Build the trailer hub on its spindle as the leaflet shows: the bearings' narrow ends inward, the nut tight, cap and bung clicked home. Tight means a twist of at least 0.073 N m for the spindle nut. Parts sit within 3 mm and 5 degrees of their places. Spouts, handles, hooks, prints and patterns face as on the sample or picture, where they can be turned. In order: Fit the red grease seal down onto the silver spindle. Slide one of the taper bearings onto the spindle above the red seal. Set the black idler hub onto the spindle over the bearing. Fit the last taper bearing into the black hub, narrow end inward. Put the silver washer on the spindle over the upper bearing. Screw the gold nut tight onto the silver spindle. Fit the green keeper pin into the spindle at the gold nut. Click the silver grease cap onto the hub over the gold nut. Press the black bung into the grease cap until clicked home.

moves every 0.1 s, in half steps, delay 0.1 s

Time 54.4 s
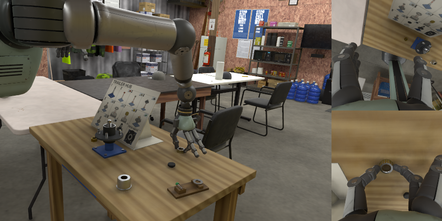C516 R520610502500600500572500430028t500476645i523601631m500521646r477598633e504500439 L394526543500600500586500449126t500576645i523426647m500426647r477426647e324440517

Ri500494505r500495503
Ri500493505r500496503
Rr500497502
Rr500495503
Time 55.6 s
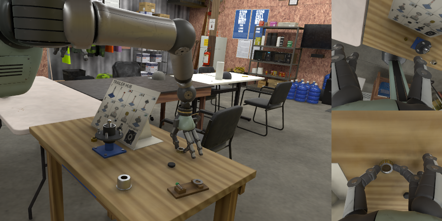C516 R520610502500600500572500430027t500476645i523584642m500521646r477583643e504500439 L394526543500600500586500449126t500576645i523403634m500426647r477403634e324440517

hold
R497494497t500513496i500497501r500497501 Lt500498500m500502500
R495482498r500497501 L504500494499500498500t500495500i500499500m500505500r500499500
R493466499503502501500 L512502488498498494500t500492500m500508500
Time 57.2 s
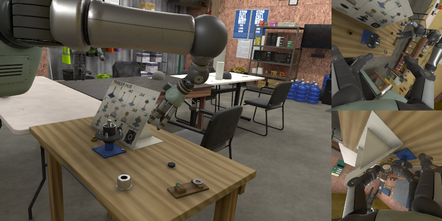C516 R492571499439570537485536408027t500476645i523577645m500521646r477578645e518500400 L424533523564567462563426477071t500549645i523397629m500460647r477397629e303475530

R451444493491526565500 L549518463468494457500t500499500m500505499
R447444493487522566500 L553518462466496458500t500489499i500502502m500522495r500502502
R445440493486518567500 L557518460467498460500t500498500i500500499m500501500r500500499
R442436492487514565500 L557520460471498463500t500498500m500499501
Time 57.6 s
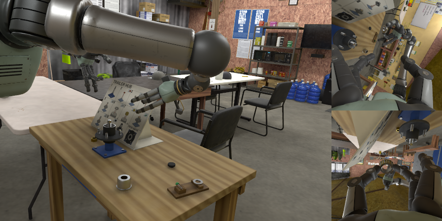C516 R481558498421539547454513412027t500476645i523577645m500521646r477578645e518509388 L436536515581533452538407500056t500542645i523398629m500468646r477398629e302493533

R442434492487510560500 L549518463476498469500t500499500m500489502e544574507
R445438493489506550500 L540512467483498477500t500499500i500496496r500496496e543558503
R456452495494502535500 L528508475489498485500t500499500i500496496r500496496e533542501
R472470497495500519500 L518504486494498492500e524524500
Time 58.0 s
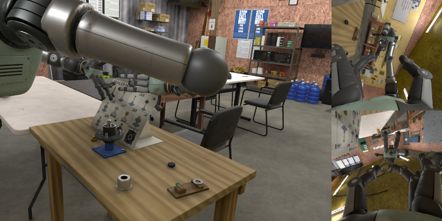C516 R468543497415507552448482416027t500476645i523577645m500521646r477578645e516517380 L448539508586505449516403517056t500539645i523401632m500465647r477401632e311509534

R484484498498500510500 L508502494
hold
hold
R497498499502500499500 L497498497
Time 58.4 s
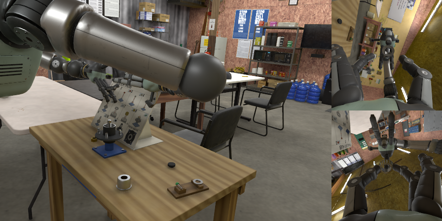C516 R465539497414500552450475417027t500476645i523577645m500521646r477578645e515519379 L450540506586500449512403520057t500539645i523401632m500464647r477401632e314512535

hold
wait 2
R497500499
L496496500
hold
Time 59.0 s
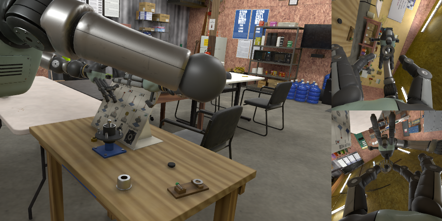C516 R465539497414500552450476417027t500476645i523577645m500521646r477578645e515519379 L450540506586500449512403520057t500539645i523401632m500464647r477401632e314512535

hold
hold
L511498491498500496500t500497500i500496497m500503500r500496497
L525496483496500495500t500495500m500505500
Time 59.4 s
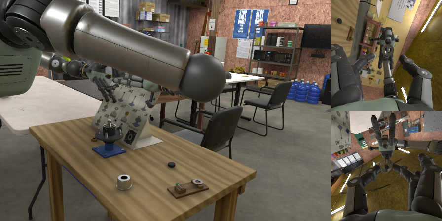C516 R464539497414500552450476417027t500476645i523577645m500521646r477578645e515519379 L450539506586500449512403520057t500539645i523401632m500464647r477401632e314512535

L532496478496500495500
L531496480498500496500t500495500m500505500
L525496483t500495500m500505500
R497498499 L520496485t500495500m500505500
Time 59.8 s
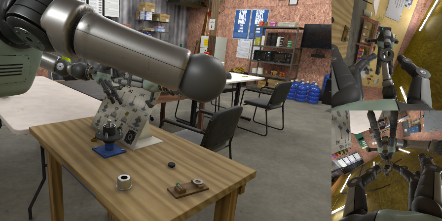C516 R465540497414500552450476417027t500476645i523577645m500521646r477578645e515519379 L457539502586496449509403522047t500534645i523398629m500469647r477398629e320515535

L509498492t500495500m500505500
Lt500495500m500505500
L497498499t500495500m500505500
Lt500495500m500505500
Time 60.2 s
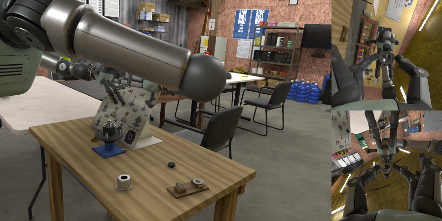C516 R465540497414500552450476417027t500476645i523577645m500521646r477578645e515519379 L459539500586496449509403522036t500529645i523397629m500475647r477397629e323516535

Lt500499500m500501500
Lt500495499i500502501m500508498r500502501
Lt500490497i500505504m500515495r500505504
Lt500487496i500506505m500521493r500506505
Li500506505m500519493r500506505
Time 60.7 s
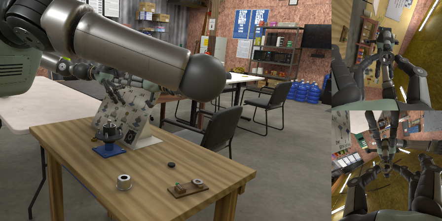C516 R465540497414500552450476417027t500476645i523577645m500521646r477578645e515519379 L459539500586496449509403522032t500527645i523400631m500476647r477400631e323516535

Lt500487496i500506505m500520493r500506505
Li500507505r500507505
Li500507504r500507504
Li500507504r500507504
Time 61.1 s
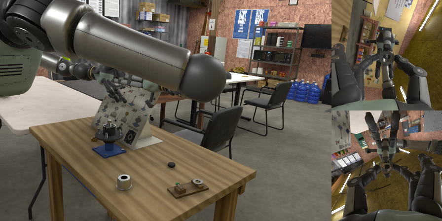C516 R465540497414500552450476417027t500476645i523577645m500521646r477578645e515519379 L460539500586496449509403522031t500526645i523407637m500477646r477407637e323516535

Li500507504r500507504
Rt500510497m500485495 Li500507504r500507504
R499498498t500503499m500495499 Li500507504r500507504
R501498497t500499500m500501500 Li500507504r500507504
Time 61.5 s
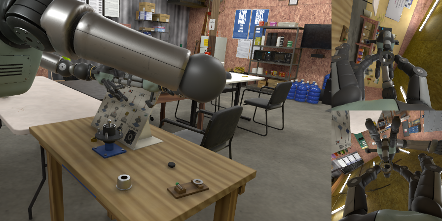C516 R465540497414500552450476417027t500476645i523577645m500521646r477578645e515519379 L460539500586496449509403522031t500526645i523415642m500477646r477415642e323516535

hold
Rt500499500
Rt500499500m500500499
Rt500497500m500503500
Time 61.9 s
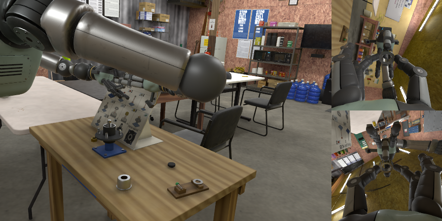C516 R465540497414500552450476417030t500475645i523577645m500523647r477578645e515519379 L460539500586496449509403522031t500526645i523422645m500477646r477422645e323516535

Rt500493500i500508496m500508500r500508496
Rt500490500i500514492m500510500r500514492
Ri500514492m500509500r500514492
Ri500513491r500513492
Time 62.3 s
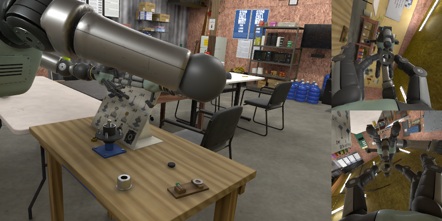C516 R465539497414500552450476417042t500470645i523583642m500529647r477584642e515519379 L459539500586496449509403522030t500526645i523422645m500477646r477422645e323516535

Ri500510493r500510493
R502498495i500508495r500508494 L494498501
R513498490i500505497r500507495 L483498507
R533498481499500498500i500505496r500505496 L467504514501500502500
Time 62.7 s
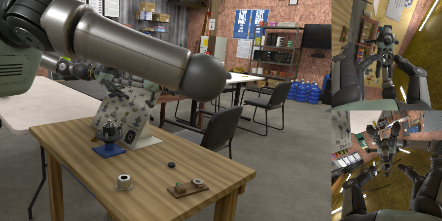C516 R465540496414500552450476417052t500465645i523598633m500534647r477598633e515519379 L459539500586496449509403522030t500526645i523422645m500477646r477422645e322516535

R556498474498500494500 L450514520506500508500
R570498476491500484500i500504496 L452524514512502519500
R577496486480500469500 L470528500520502535500
R572496495473498457500 L486530488526500545500
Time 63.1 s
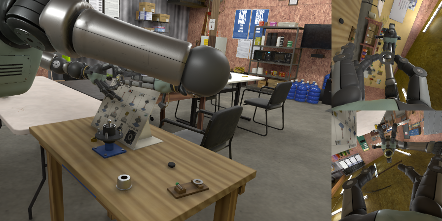C516 R477540492415507552448476418052t500465645i523600632m500534647r477602629e516514376 L451542504586505449516403518030t500526645i523422645m500477646r477422645e314511535

R567496499470498450500 L492530486529500551500e530414513
R564494501467500444500e512428562 L495532485529502553500e552406508
R559494501466500443500e509422570 L497530484533502556500e573408503
R555496502466498441500e498420581 L497530482533500556500e594412496
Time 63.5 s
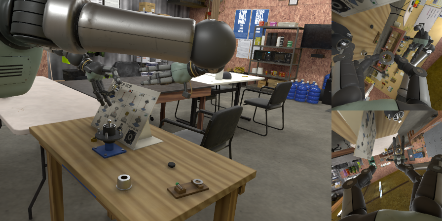C516 R493540491424546546440479423052t500465645i523600632m500534647r477602629e519500384 L449550501576545454551414499030t500526645i523422645m500477646r477422645e320494537

R555498502463498440500e492410586 L497530482534500557500e612410486
R556496504462498438500e481396587 L497532482534502557500e630412472
R559498505463500440500e470396587 L498534481534500557500
R563500505465500439500e458398590 L498534481534500557500
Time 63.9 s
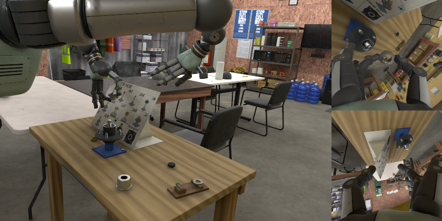C516 R507540491452583528433486427052t500465645i523600632m500534647r477602629e517481400 L448559498548582470581445480030t500526645i523422645m500477646r477422645e342474534

R567500504466498443500e450412591 L498538479533500556500
R564500503471500449500e447428588 L497542477530500550500
R550502505480500463500e454450570 L498534479522500536500
R532500504488500477500e467470549 L496524486514500522500
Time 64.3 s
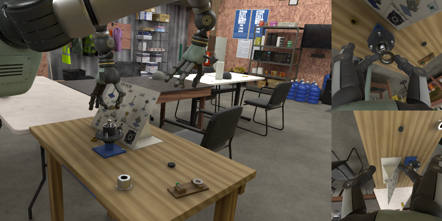C516 R523541491489599506429497429052t500465645i523600632m500534647r477602629e508462417 L447568494510599493595488472030t500526645i523422645m500477646r477422645e374464519

R513500501494500487500e481486528 L495512493507500510500
hold
hold
hold
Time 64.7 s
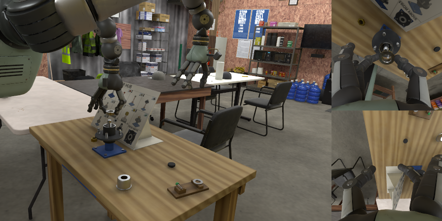C516 R528541491500600500429500429052t500465645i523600632m500534647r477602629e504458422 L447572493500600499596500472030t500526645i523422645m500477646r477422645e383464512

L496508495503502501500
L494518492504500500500
R497498499 L494524492
L494526496502500499500
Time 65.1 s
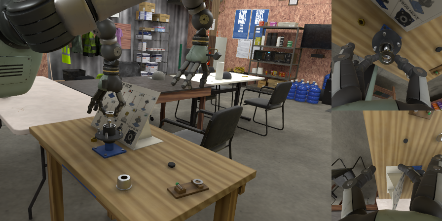C516 R528541492500600500429500429052t500465645i523600632m500534647r477602629e504458422 L446574492499600501596501472030t500526645i523422645m500477646r477422645e384465512

L496526500
L497526499
L497522499
L497518499
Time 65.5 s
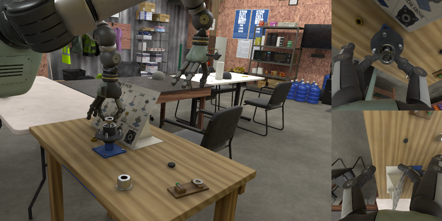C516 R528541492500600500429500429052t500465645i523600632m500534647r477602629e504458422 L446580492499600501596501472030t500526645i523422645m500477646r477422645e386469512

L497510499
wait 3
L497496499t500494498m500510497
Lt500501500m500501500
L497496499m500499500
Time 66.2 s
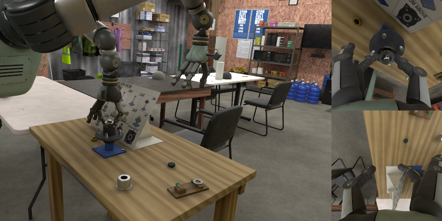C516 R528541492500600500429500429052t500465645i523600632m500534647r477602629e504458422 L446583492499600501596501472031t500526645i523422645m500477646r477422645e386471512

hold
Lt500501500m500499500
hold
Lt500505500i500498499m500496500r500498499
Lt500507500i500487493m500493500r500487493
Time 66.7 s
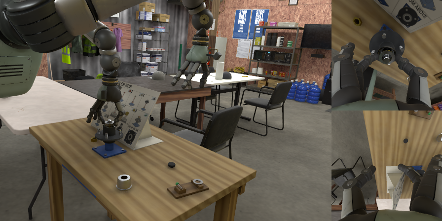C516 R528541492500600500429500429052t500465645i523600632m500534647r477602629e504458422 L446583492499600501596501472036t500528645i523422645m500474647r477422645e386471512

Lt500505500i500486492m500494500r500486492
Li500486492r500486492
R497500497t500501500i500503497m500499500 L497496499i500489492r500489492
R498508490498502501500t500503500i500502498m500495500r500499501 L496482500i500490492r500490492
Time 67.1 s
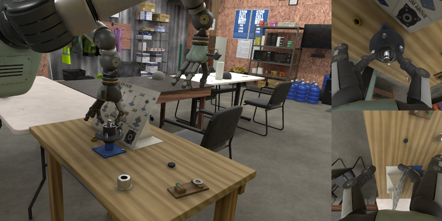C516 R528541492500600500429500429052t500465645i523600632m500534647r477602629e504458422 L446583492499600501596501472047t500533645i523409638m500469647r477409638e386471512

R497520477498504501500t500501500i500503497m500499500r500501500 L491466504i500492493r500492493
R497538458497510499500i500503498 L470454517
R499554442496516500500 L446448532i500497497r500497497
R500562435495520498500i500504497 L425456543
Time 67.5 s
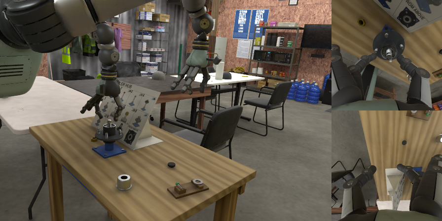C516 R528546487500600499426499432049t500466645i523600632m500532647r477603629e506460418 L443576493499600502596501472047t500533645i523399630m500468647r477399630e382466514

R499566433493524499500i500502498 L415468550
R499566433493528499500 L410476554497500499500e413474536
R501566432492530497500 L411478552
R500568430492530497500i500502498 L411476552
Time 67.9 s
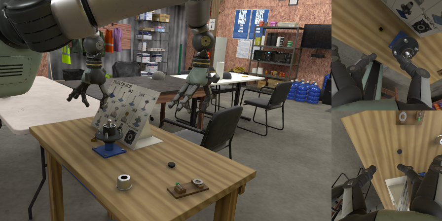C516 R529561472500600494416497447050t500466645i523601630m500533647r477602630e512468408 L426569504500600501596500472047t500533645i523398629m500468647r477398629e364459522

R500568430492530497500i500503497 L413476551
R501566432491530495500 L412476553
R500568430491530495500e509530481 L410474554498500501500
R499566433492526497500 L411476552
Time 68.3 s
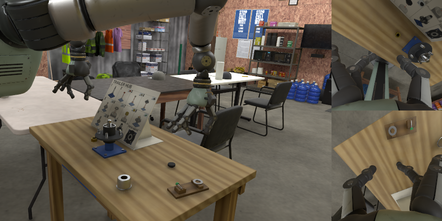C516 R529577457501599487405497468050t500466645i523600631m500533647r477602630e516476400 L407563516501600501596500472047t500533645i523398629m500468647r477398629e342455527

R499566433492524497500e510542474 L411476552e404510505
R501566432494522496500e511550469 L415476550e407516501
R502560438496518495500e506542473 L419478550
R500542454497512497500e504532479 L439484535
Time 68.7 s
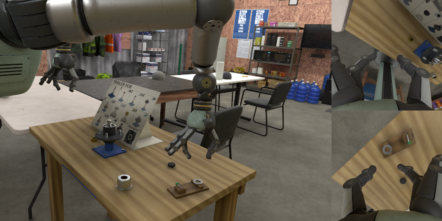C516 R530592442500598482401498487050t500466645i523600631m500533647r477602630e518484393 L388558528501600500596499472047t500533645i523398629m500468647r477398629e319456527

R498526470499506498500e503526481 L459488522
R500512485e500516496 L481494511
R500504496500502500500e500506504
Re500502509 L498500501500500500500
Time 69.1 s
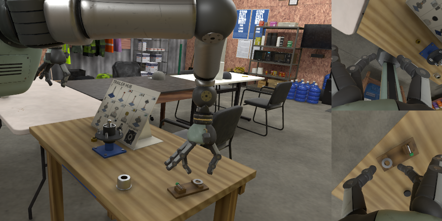C516 R530599435501598480400499493050t500466645i523600631m500533647r477602630e519490389 L379556533501600500596499472047t500533645i523398629m500468647r477398629e309457526

hold
hold
hold
hold
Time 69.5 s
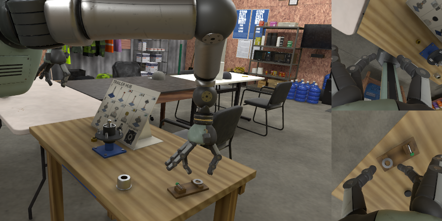C516 R530599435500598480400499493050t500466645i523600631m500533647r477602630e519490389 L378556534500600500596500472047t500533645i523398629m500468647r477398629e309457526

R497508497t500503500i500502498m500497500r500501499
R494520496499498498500t500507499i500501499m500490498r500499500
R495526498t500501500i500502498m500499500r500501499
R496528500501500497500t500503500m500496500e501520508
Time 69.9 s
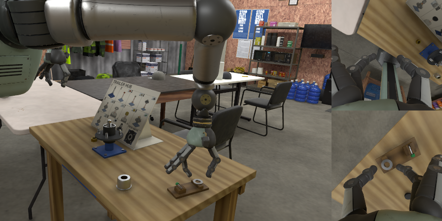C516 R529603435501598480400500492041t500469644i523600632m500528646r477600631e519491390 L379556534500600500596500472047t500533645i523398629m500468647r477398629e309457526

R497524499t500499501i500504496m500502501r500504496e503522501
R498518496e499520503
R497510499
R497502499r500502498
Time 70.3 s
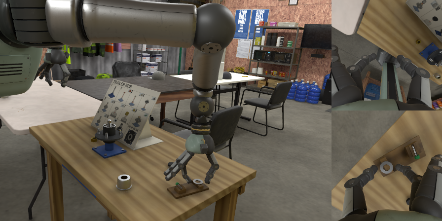C516 R529608435502598480400501493042t500469645i523600632m500529647r477600631e519495390 L379556533500600500596500472047t500533645i523398629m500468647r477398629e309457526

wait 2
Rt500503500i500503497m500498500r500503497
Rt500506500m500495500
R499498498
Rt500506500m500495500
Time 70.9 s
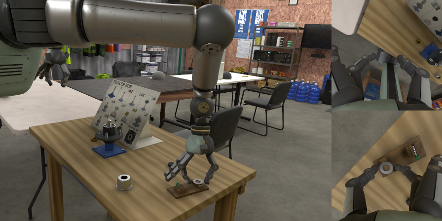C516 R529608435502598480400501493037t500471645i523599632m500526647r477599632e519495390 L379556534500600500596500472047t500533645i523398629m500468647r477398629e309457526

Rt500506500m500495500
Rt500506500m500495500
Rt500501500m500498500
Rt500504498i500503497m500494498r500503497
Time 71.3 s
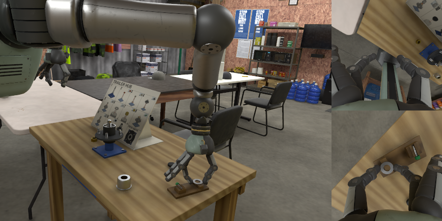C516 R529608435502598480400501493029t500476646i523599632m500523647r477599633e519495390 L379556534500600500596500472047t500533645i523398629m500468647r477398629e309457526

Rt500507497i500500499m500488496r500501500
Rt500510496i500497503m500484494r500497502
Ri500495504m500485495r500494504
Rt500510497i500495504r500494505
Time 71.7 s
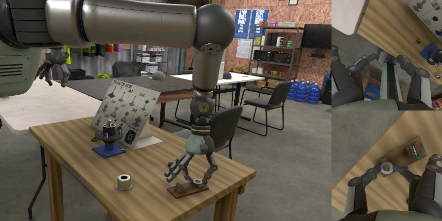C516 R529608435502598480400501493026t500477645i523596635m500521646r477597634e519495390 L379556534500600500596500472047t500533645i523398629m500468647r477398629e309457526

Ri500495504r500493505
Ri500496503r500493504
Ri500497502r500496503
R498496501
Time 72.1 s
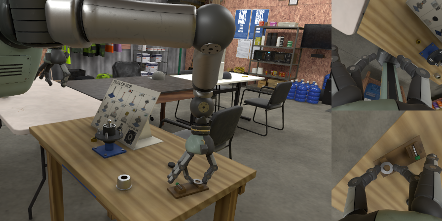C516 R529608435502598480400501493026t500477645i523591639m500521646r477586642e519495390 L379556534500600500596500472047t500533645i523398629m500468647r477398629e309457526

R496486502
R491472504i500499501
R470458517t500507498i500498501m500492498
R451450532t500505499i500499501
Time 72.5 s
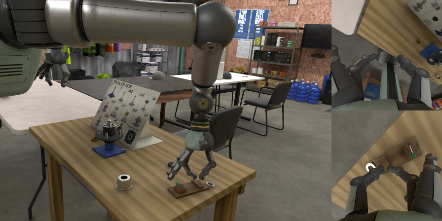C516 R528604436502598480400501493005t500486642i523589640m500508642r477589640e519494389 L379556534500600500596500472047t500533645i523398629m500468647r477398629e309457526

R450458535t500496503i500514489m500507505r500514489
R471478519t500498503m500505505
Rt500499503m500503504
Rt500502501m500498501
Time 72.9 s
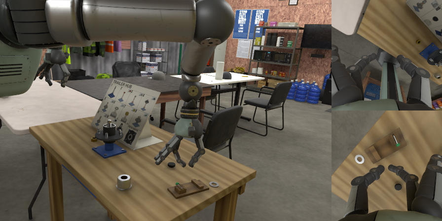C516 R520597441502598480400501493008t500485644i523599632m500511646r477600632e519491392 L378556534500600500596499472047t500533645i523398629m500468647r477398629e309457526

R499498498t500504500m500495500
Rt500505500m500495500
Rm500495500
Rt500502501m500498501
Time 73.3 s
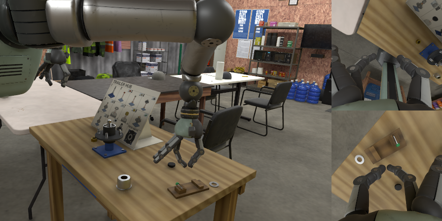C516 R520597441502598480400501493000t500489645i523602629m500507647r477603629e519491392 L379556534500600500596500472047t500533645i523398629m500468647r477398629e309457526

Rt500490504m500511504
Rt500467507m500530506
Rt500449504m500553503
Rt500448499m500555497
Rt500462495m500540494
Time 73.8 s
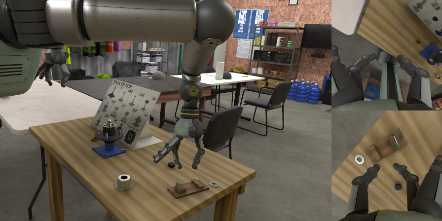C516 R520597441502598480400501493049t500466652i523602629m500533653r477603629e519491392 L379556534500600500596500472047t500533645i523398629m500468647r477398629e309457526

Rt500476493m500522494
Rt500487495
Rt500492496
R502500499502502499500t500498498m500499499
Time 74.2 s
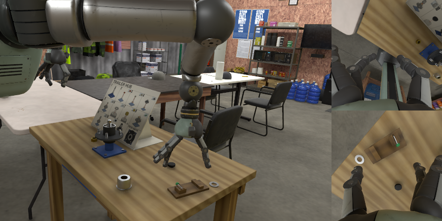C516 R520597441502598480400501493126t500429647i523602629m500572648r477603629e519491392 L379556534500600500596500472047t500533645i523398629m500468647r477398629e309457526

R510500498503512497500t500503499m500495499
R520502496505524496500t500507500m500492500
R533504496508544492500t500510500m500490500
R540506496511560491500t500511500m500490500
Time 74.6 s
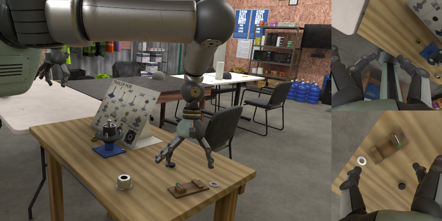C516 R523598441502598482400503502121t500430645i523603629m500568647r477603629e519492390 L378556534500600500596500472047t500533645i523398629m500468647r477398629e309457526

R540506496512564493500t500509500m500489500
R539506494512566493500t500507499m500489499
R538506497512568493500t500505500m500489500
R537506495511568495500t500506500m500489500e499502483
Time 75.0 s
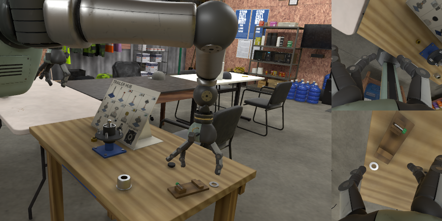C516 R532599440501599490413506548097t500441645i523603629m500555647r477603629e519494384 L379556534500600500596500472047t500533645i523398629m500468647r477398629e309457526

R538506497512566497500t500507500m500489496
R540504496512560497500t500508500m500488491
R531504495508542499500t500509500m500489487
R523502497504526500500t500509497m500490488
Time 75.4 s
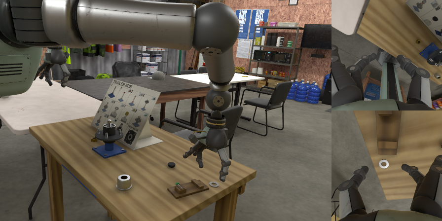C516 R540601440500600498447502585075t500447645i523603629m500540643r477603629e518496380 L379556534500600500596500472047t500533645i523398629m500468647r477398629e309457526

Rt500509494m500497493
Rt500509491m500497496
Rt500509489m500498499
Rt500509488m500497499
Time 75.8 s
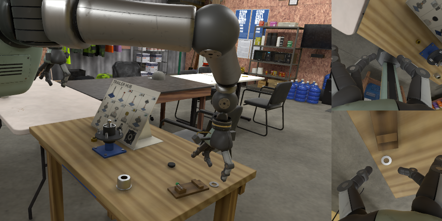C516 R544602440500600500457500590056t500458641i523603629m500532632r477603629e518496380 L379556534500600500596500472047t500533645i523398629m500468647r477398629e309457526

Rt500508494
Rt500505502i500498501m500488496r500498502
Rt500496503i500500499m500499500r500499500
Rt500499498i500501499m500502501
